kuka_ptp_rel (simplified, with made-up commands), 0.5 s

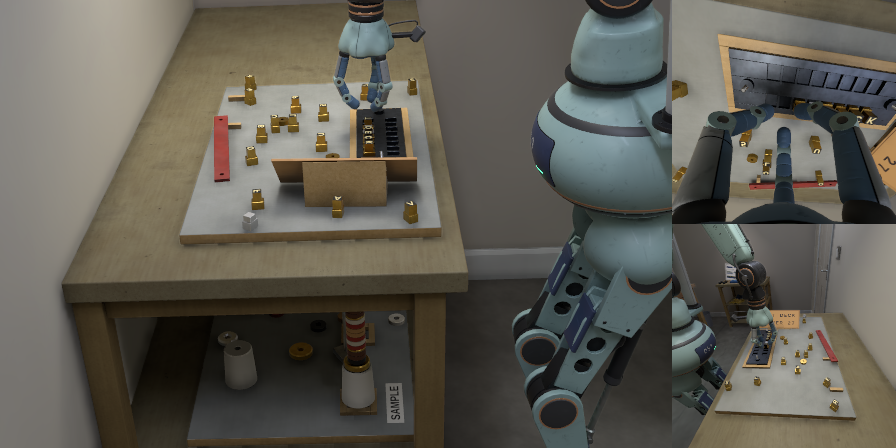R joints 8 23 124 2 27 -78, 394 -59 79, 2 0 -100, 37 93 0, 27, tips 0 -22 147, 19 11 147, -18 11 147. Torso joints 316. Base. Camera 390 1538 722, 4 -87 -49, -100 -2 -4

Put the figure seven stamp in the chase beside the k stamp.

PTP_REL {A1 6.29, A2 1.24, A3 -2.40, A4 0.84, A5 1.67, A6 42.80}
GRIP(27.7)
